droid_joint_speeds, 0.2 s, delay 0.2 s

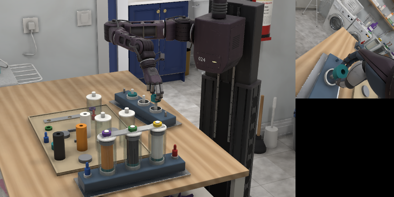R joints 89 53 -91 126 78 -53 18, 420 -60 107, -1 0 -100, 52 86 0, 32, tips 12 14 104, 20 59 105, 5 59 105, -9 36 47, -18 35 42. Torso joints 664. Base. Camera 1896 990 847, -74 -55 -38, -60 80 1

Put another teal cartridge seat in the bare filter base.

[-0.05, 0.00, -0.02, 0.02, -0.08, 0.03, 0.02, 0.78, 0.000, 0.000, 0.000, 0.000, 0.000, 0.000, 0.000, 0.000, 0.000, 0.000, 0.000, 0.000, 0.000, 0.000, 0.000, 0.000, 0.000, 0.000, 0.00]
